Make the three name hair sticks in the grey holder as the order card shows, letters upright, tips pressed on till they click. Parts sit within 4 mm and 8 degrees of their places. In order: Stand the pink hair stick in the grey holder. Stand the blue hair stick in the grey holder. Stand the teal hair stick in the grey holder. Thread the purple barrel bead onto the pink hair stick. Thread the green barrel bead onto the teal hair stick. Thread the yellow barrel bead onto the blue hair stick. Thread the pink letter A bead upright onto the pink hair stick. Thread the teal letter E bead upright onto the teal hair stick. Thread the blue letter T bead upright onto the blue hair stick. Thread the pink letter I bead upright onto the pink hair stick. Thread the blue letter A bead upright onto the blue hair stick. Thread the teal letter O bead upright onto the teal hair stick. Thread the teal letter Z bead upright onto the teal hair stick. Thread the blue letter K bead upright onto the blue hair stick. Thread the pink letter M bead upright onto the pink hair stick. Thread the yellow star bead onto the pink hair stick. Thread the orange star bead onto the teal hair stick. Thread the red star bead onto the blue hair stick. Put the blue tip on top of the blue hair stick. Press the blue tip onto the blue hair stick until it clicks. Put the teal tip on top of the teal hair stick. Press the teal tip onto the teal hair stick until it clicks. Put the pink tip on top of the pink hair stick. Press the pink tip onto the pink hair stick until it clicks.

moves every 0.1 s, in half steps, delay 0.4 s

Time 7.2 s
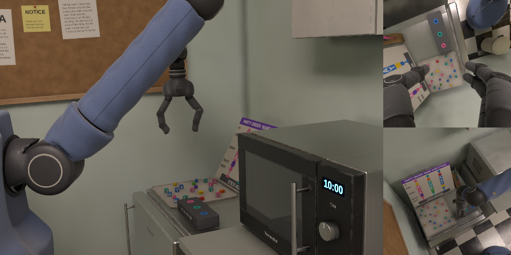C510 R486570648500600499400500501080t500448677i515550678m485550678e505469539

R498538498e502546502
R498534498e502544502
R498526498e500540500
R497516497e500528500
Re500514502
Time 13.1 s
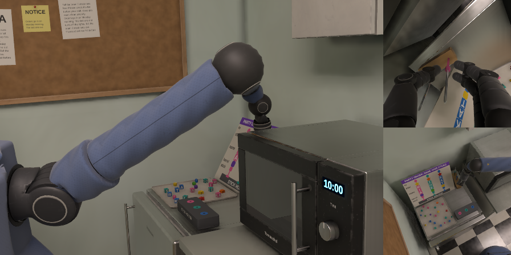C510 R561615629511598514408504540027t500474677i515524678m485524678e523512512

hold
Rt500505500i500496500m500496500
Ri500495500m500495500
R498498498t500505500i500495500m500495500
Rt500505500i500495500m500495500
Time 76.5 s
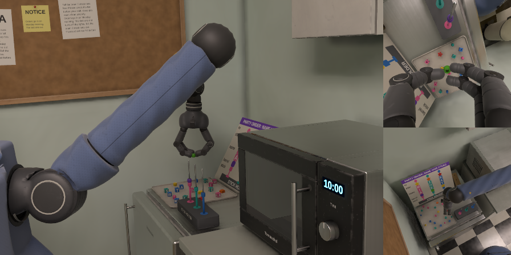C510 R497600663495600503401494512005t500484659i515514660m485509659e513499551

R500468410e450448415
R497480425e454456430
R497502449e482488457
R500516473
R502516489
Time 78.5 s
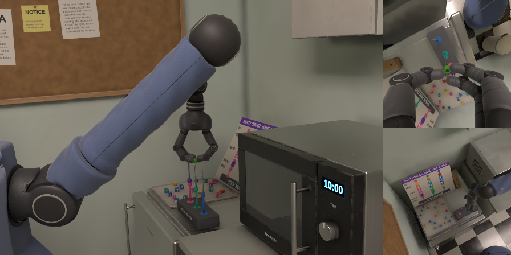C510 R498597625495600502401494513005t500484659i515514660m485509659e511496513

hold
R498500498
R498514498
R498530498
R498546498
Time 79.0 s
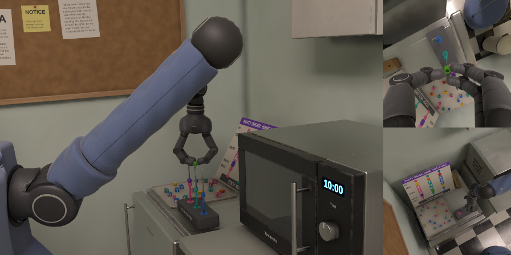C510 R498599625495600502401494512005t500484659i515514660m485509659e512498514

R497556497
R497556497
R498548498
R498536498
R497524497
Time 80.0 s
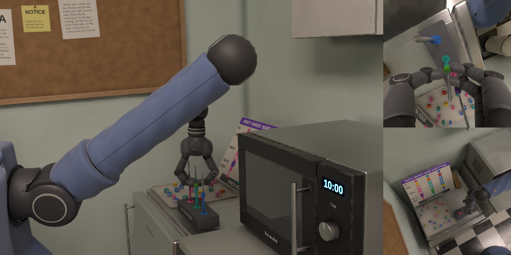C510 R498618625495600501401495512005t500484659i515514660m485509659e521508517

Rt500498500m500508501
hold
hold
Ri500500499m500502500
R498498498
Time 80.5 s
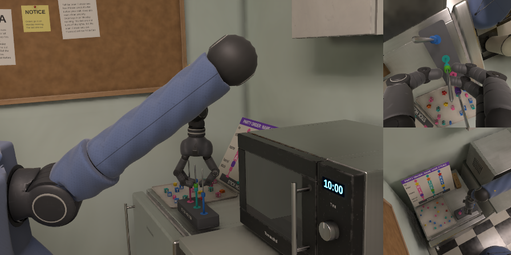C510 R498618625495600502401495512015t500479659i515519661m485513659e521508517

Rm500501500
hold
hold
hold
hold
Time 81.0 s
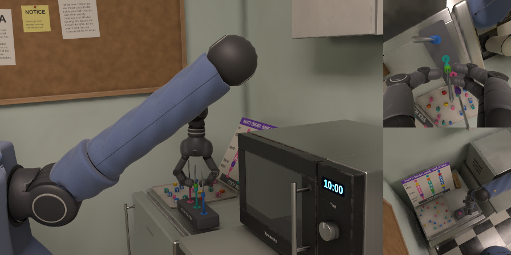C510 R498618625495600502401495512018t500479659i515520660m485519660e521508517

R498472498
R498444498
R498420498
R497412503e465456491
R493418524500496500500e463452517
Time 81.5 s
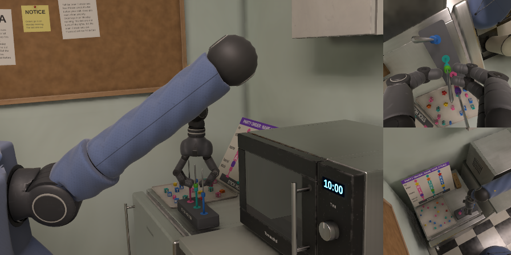C510 R498618625495600501401494512018t500479659i515520660m485519660e521508517

R486436548498494500500
R480468576498490500500
R474496596500486500500
R472514603500484500500
R472520603502484500500
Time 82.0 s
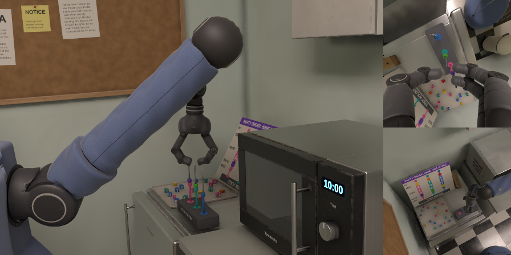C510 R497599627495600502401495511018t500479659i515520660m485519660e513497516

R472522603502482500500
R472526603502480500500
R472530603502480500500
R473534600502480502500
R473538600504480501500
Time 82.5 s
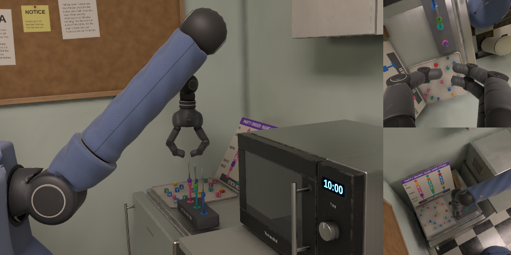C510 R491598652495600499400495499018t500479659i515520660m485519660e506490542

R475542598504480499500
R476544594502480500500e476530602
R475546592502482500500e491550598
R479552587504484501500e508568592
R480558582504484501500e510574590
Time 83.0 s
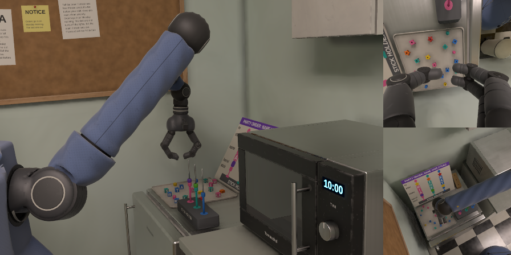C510 R483608683495600497403495478018t500479659i515520660m485519660e496490573

R482560568502486500500e514578579
R485558553502490500500e519580565
R491552531502494500500e520566543
R495544513502496500500
R497530503
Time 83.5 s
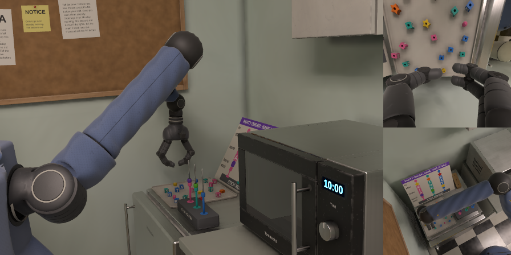C510 R477623707495600496408494462018t500479659i515520660m485519660e492502599

R498516500
R500506498
R500502498
hold
hold
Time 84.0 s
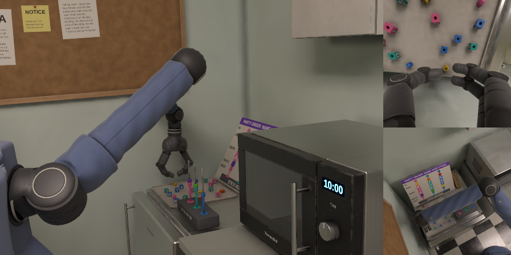C510 R475635713495600496409494458018t500479659i515520660m485519660e494515610

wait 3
R497496497
hold
hold
R498510498
R498524498
R499532496
R499530496
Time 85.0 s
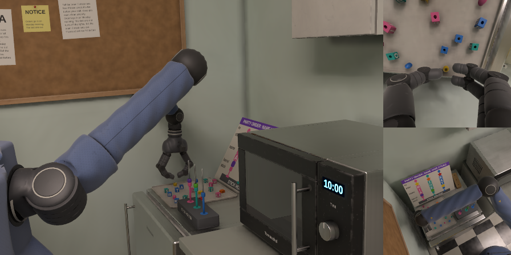C510 R475636713495600497409494458018t500479659i515520660m485519660e495515610

R498526498
R498520498
R498510498
hold
hold
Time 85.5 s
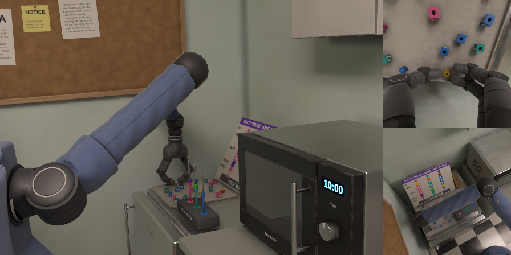C510 R476643713495600496409494458018t500479659i515520660m485519660e496518611

R497498497
R497496497t500503501i500496500m500496500
R500496498t500504500i500495500m500495500
R500496498t500504500m500495500
Rt500504500i500495500m500495500
Rt500498500i500495500m500500499
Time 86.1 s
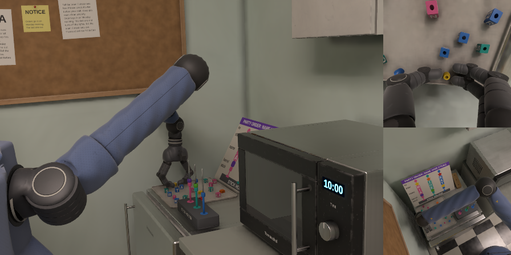C510 R475645713496600497409495458018t500479658i515520660m485519660e496520612

Ri500495500m500500499
Ri500495500
Ri500495500
Rt500503500i500500499m500499500
Rt500504499i500500499m500498499
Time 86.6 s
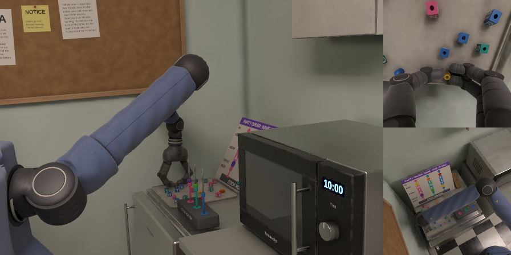C510 R475645713495600497409494458008t500483659i515513660m485515661e496520612

hold
R498492498m500497499
R498490498
R498486498
R498484498
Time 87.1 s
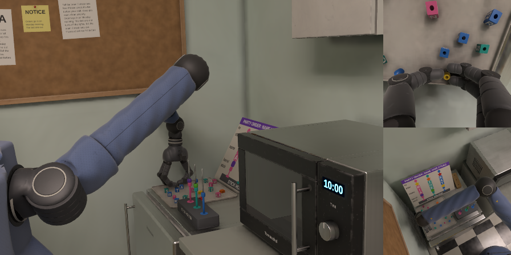C510 R475645713495600497409494458007t500482658i515508659m485515660e496520612

R498480498
R498476498
R498476498
R497480497
R500488498
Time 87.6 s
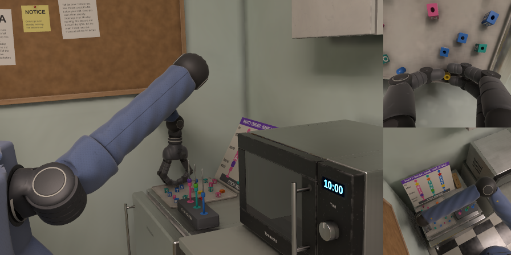C510 R475643713495600497409494458005t500484658i515509659m485514660e496519611

R500492498
R498496498
hold
hold
hold
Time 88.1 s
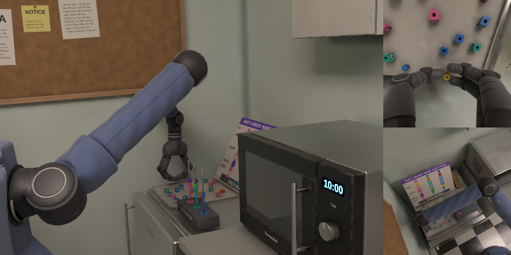C510 R475639713495600497409494459005t500484658i515509659m485514660e495516610

R500472490
R502448481500504500500
R508430461502508500500
R514428442500510500500e529480444
R517428422500510500500e538480430
R520430414498512500500e540480421
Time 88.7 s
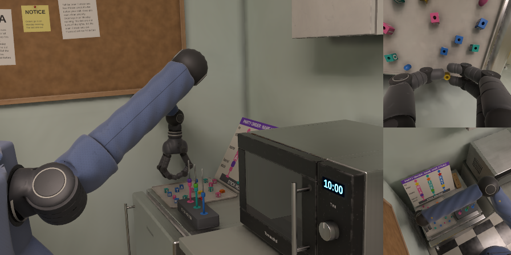C510 R476635712495600497409494459005t500484658i515509659m485514660e495515609

R522434407498514500500e541484417
R521440403498516498500e540492415
R522444399498516498500
R522446399496516501500
R524448396496518501500
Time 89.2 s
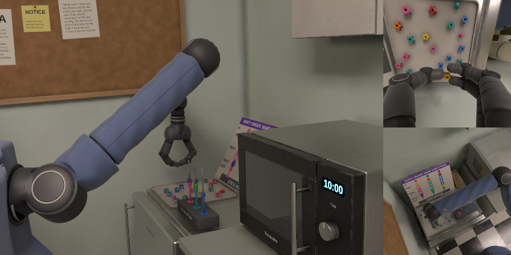C510 R480617694495600499405495468005t500484658i515509659m485514660e504508590

R524452396496518499500
R522460405496516499500
R518464414496514499500
R517468418496512501500e512498426
R518468416498512500500e498484418
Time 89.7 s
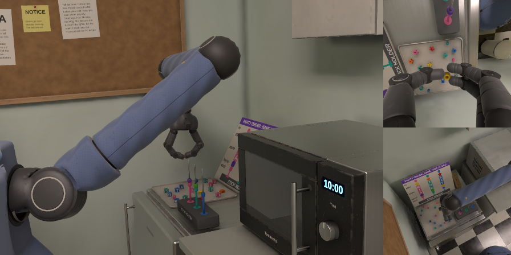C510 R487603667495600500402495483005t500484658i515509659m485514660e516507563

R518468414498512498500e492478418
R520470414498512498500e487478417
R520472414496512499500e478470413
R521474411496512501500e461456406
R522474405498512500500e440440397
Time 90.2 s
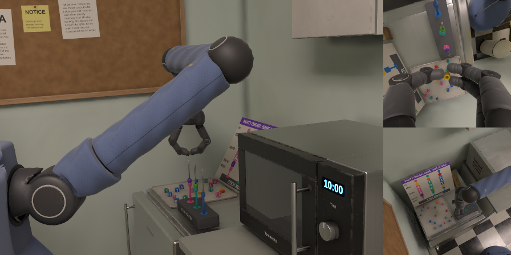C510 R493595644494600500400494496005t500484658i515509659m485514660e522508539

R521476401498512498500e427434393
R520482407498510498500e426440406
R518492424498508500500e451470427
R513508448e485500452
R508520472500502500500e505514476
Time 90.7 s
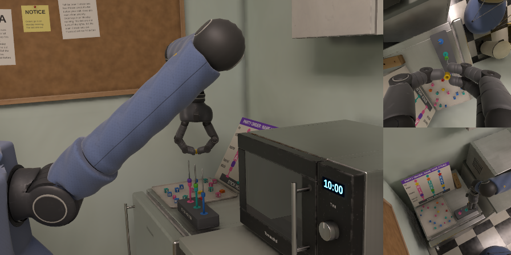C510 R499588620494600500400494507005t500484658i515509659m485514660e513499513

R502518489
R497512497
R496504499
hold
hold
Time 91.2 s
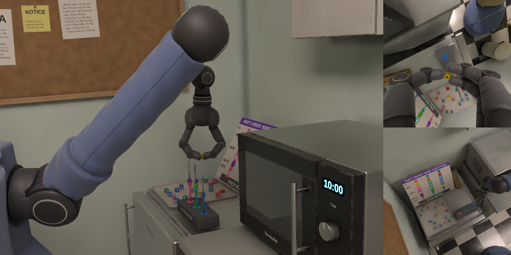C510 R503590605494600500401494512005t500484658i515509659m485514660e503493494

R498508498
R498516500
R498520500
R498520498
R495518497
